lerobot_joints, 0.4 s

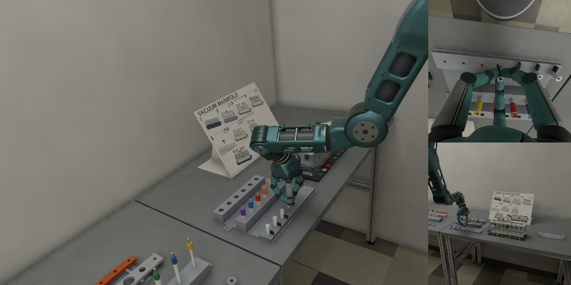R joints -38 15 71 -32 -111 -56, 376 165 57, 0 0 -100, 1 100 0, 6, tips 0 -10 152, 10 6 153, -11 6 152. Torso joints 828. Base. Camera -323 682 674, 84 -36 -41, -45 -88 -15
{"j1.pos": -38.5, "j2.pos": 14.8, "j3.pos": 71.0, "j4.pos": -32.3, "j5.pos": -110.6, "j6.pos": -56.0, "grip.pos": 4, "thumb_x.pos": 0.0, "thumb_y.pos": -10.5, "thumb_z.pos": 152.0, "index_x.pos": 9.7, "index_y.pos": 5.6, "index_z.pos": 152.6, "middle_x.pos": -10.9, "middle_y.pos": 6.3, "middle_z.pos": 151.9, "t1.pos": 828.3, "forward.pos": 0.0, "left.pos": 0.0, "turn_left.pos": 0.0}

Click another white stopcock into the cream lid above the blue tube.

{"j1.pos": -33.8, "j2.pos": 12.5, "j3.pos": 85.9, "j4.pos": -39.0, "j5.pos": -113.2, "j6.pos": -75.2, "grip.pos": 0, "thumb_x.pos": 0.0, "thumb_y.pos": 0.0, "thumb_z.pos": 146.5, "index_x.pos": -5.3, "index_y.pos": -2.9, "index_z.pos": 143.6, "middle_x.pos": 2.1, "middle_y.pos": -1.2, "middle_z.pos": 143.9, "t1.pos": 828.3, "forward.pos": 0.0, "left.pos": 0.0, "turn_left.pos": 0.0}
